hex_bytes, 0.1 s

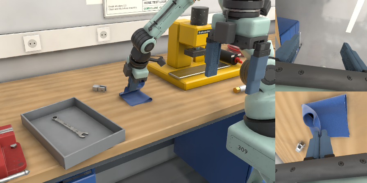R -21 410 940, -18 90 40, 38 43 -82, 5. L 187 197 496, 0 100 0, 52 0 -86, 94. Camera 470, 0 42 91, 100 0 0

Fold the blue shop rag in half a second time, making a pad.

8038558107B47FB802F72800800800800800800000
